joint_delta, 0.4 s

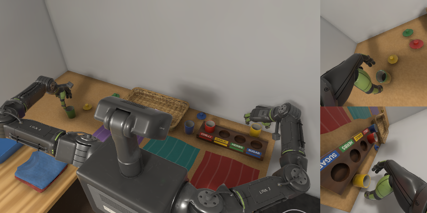R joints 76 40 -64 60 104 -66 -90, 652 -239 91, 48 0 -88, -3 100 -1, 70, tips 15 4 125, 24 89 126, 7 89 126, -10 40 66, -21 39 60. L joints 54 110 -66 89 92 -45 17, 333 683 112, 0 0 -100, -85 -52 0, 72, tips 15 -3 124, 24 -90 126, 6 -90 125, -10 -40 66, -21 -39 60. Torso joints 331. Base. Camera -290 -307 971, 63 41 -66, 51 -86 -5

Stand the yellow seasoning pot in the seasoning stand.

R497495500492499503495501t500500500i500500500m500499500r500500500l500500500 L500500500500500500500501t500500500i500500500r500500500l500500500 B500500500
